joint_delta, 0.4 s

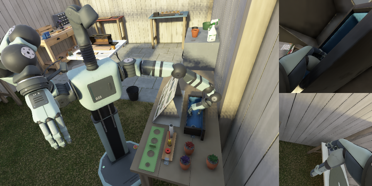R joints 162 26 53 79 76 -34 -43, 498 -211 1396, 0 0 -100, 100 0 0, 81, tips 13 -10 103, 18 89 104, 3 90 105, -11 90 102. L joints 91 45 -8 44 -31 -85 -154, 361 520 884, -5 0 -100, 74 67 -4, 28, tips 12 -20 104, 18 -60 105, 4 -60 105, -11 -61 102. Torso joints 825. Base. Camera 857 -151 1693, -71 37 -60, 53 84 -12

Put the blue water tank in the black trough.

R501498499496501498497500t500500500 L616487396587413509566504t500503500i500500500m500499500r500499500 T498 B500500500
